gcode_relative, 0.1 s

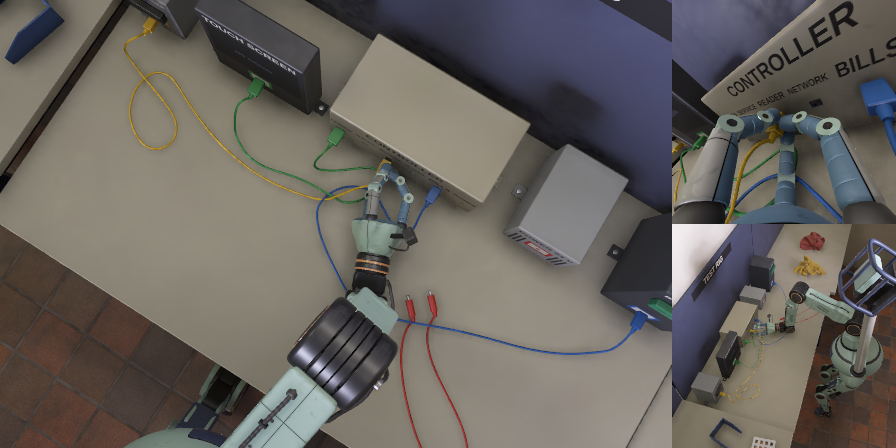R 627 24 51, 93 37 -3, 15 -43 -89, 4, tips 0 -13 146, 1 1 140, -10 11 146. Base. Camera 391 -10 1184, 10 6 -99, 54 -84 0

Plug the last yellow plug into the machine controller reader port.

G91 G1 X0.0 Y0.0 Z0.0 A0.0 B0.0 C0.0 S28.1
M100 (thumb) 0.0 -2.0 0.1
M100 (index) 3.0 1.0 0.4
M100 (middle) -2.0 0.0 -0.1
